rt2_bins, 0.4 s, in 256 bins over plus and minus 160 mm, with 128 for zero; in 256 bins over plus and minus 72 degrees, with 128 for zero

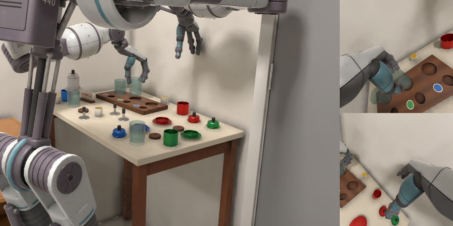R 773 38 282, 0 0 -100, 100 0 0, 119, tips 21 -14 152, 30 130 154, 6 130 155. L 831 330 113, 0 0 -100, -94 34 0, 50, tips 22 -19 153, 34 -90 154, 9 -89 155. Base. Camera -803 -813 581, 82 48 -30, 51 -86 4

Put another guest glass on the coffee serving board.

0 128 128 128 128 128 128 0 128 128 128 128 128 128 128 128 128 128 129 116 129 127 128 179 128 128 128 128 128 128 128 128 128 128 128 128
